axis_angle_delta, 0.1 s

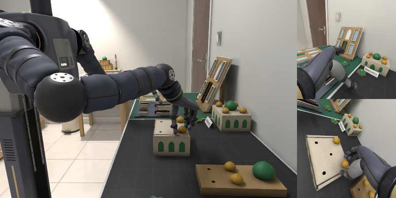R 562 -76 94, 0 0 -100, 71 71 0, 45, tips 15 17 124, 24 77 125, 6 77 125, -10 40 62, -21 39 55. L 498 257 139, 81 -8 -58, -38 -83 -41, 96, tips 15 20 118, 21 -114 119, 4 -115 121, -13 -115 117, -29 -113 96. Base. Camera 532 -797 378, -12 96 -24, 99 11 -2

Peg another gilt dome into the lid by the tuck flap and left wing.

right position: 0.0 0.0 0.6; gripper: 4.6; thumb: 0.0 0.0 0.0; index: 0.0 0.0 0.0; middle: 0.0 0.0 0.0; ring: 0.0 0.1 0.2; little: 0.0 0.0 0.3
left position: 0.0 0.0 0.0; thumb: 0.0 0.0 0.0; index: 0.0 -0.1 -0.1; middle: 0.0 0.0 0.0; ring: 0.0 0.0 0.0; little: 0.0 0.0 0.0
